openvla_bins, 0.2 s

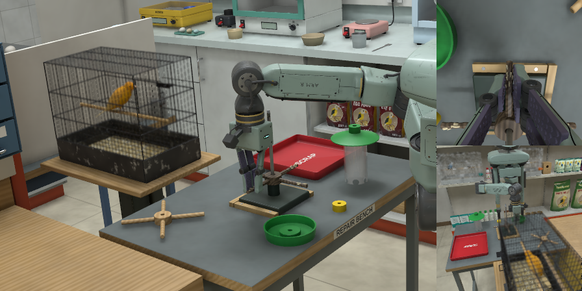R 82 87 1643, 8 94 33, -75 -16 64, 8. Base. Camera 701, -9 -94 -33

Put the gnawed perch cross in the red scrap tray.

127 114 123 128 128 128 0 128 128 128
